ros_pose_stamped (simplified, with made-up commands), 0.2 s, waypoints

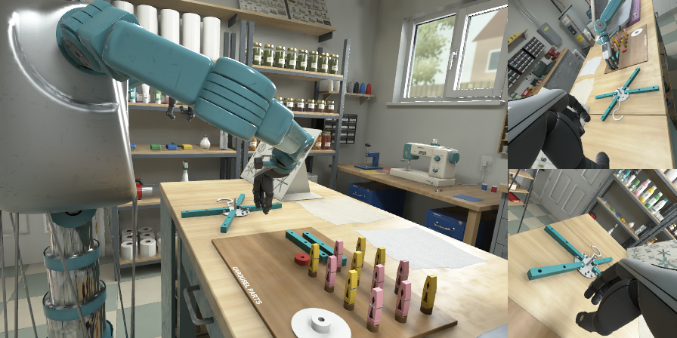R 412 -275 70, 1 5 -100, 29 96 5, 24, tips 15 27 124, 21 66 126, 4 66 125. L 382 171 276, 0 0 -100, -49 87 0, 36, tips 15 -12 112, 15 -82 113, 6 -44 74. Base. Camera -95 -855 316, 62 76 -19, 78 -62 5
right_pose: {position: {x: 0.4119, y: -0.2747, z: 0.0696}, orientation: {x: 0.147, y: 0.989, z: 0.026, w: 0.002}}
right_gripper: {position: 0.0237}
right_thumb: {thumb_x: 0.0154, thumb_y: 0.0274, thumb_z: 0.1244}
right_index: {index_x: 0.0212, index_y: 0.0658, index_z: 0.1255}
right_middle: {middle_x: 0.0042, middle_y: 0.0663, middle_z: 0.1253}
left_pose: {position: {x: 0.3816, y: 0.1714, z: 0.2763}, orientation: {x: -0.255, y: 0.967, z: 0.001, w: 0.001}}
left_gripper: {position: 0.0359}
left_thumb: {thumb_x: 0.0148, thumb_y: -0.0117, thumb_z: 0.1116}
left_index: {index_x: 0.0151, index_y: -0.0816, index_z: 0.1130}
left_middle: {middle_x: 0.0063, middle_y: -0.0436, middle_z: 0.0743}
base: {forward: 0.0000, left: 0.0000, turn_left: 0.000}

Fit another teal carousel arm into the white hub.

right_pose: {position: {x: 0.4190, y: -0.3030, z: 0.0669}, orientation: {x: 0.294, y: 0.956, z: 0.021, w: 0.004}}
right_gripper: {position: 0.0239}
right_thumb: {thumb_x: 0.0155, thumb_y: 0.0272, thumb_z: 0.1244}
right_index: {index_x: 0.0211, index_y: 0.0664, index_z: 0.1258}
right_middle: {middle_x: 0.0043, middle_y: 0.0664, middle_z: 0.1253}
left_pose: {position: {x: 0.3818, y: 0.1716, z: 0.2762}, orientation: {x: -0.255, y: 0.967, z: 0.001, w: 0.001}}
left_thumb: {thumb_x: 0.0145, thumb_y: -0.0113, thumb_z: 0.1121}
left_index: {index_x: 0.0149, index_y: -0.0817, index_z: 0.1133}
left_middle: {middle_x: 0.0063, middle_y: -0.0437, middle_z: 0.0747}
base: {forward: -0.0001, left: -0.0001, turn_left: 0.000}
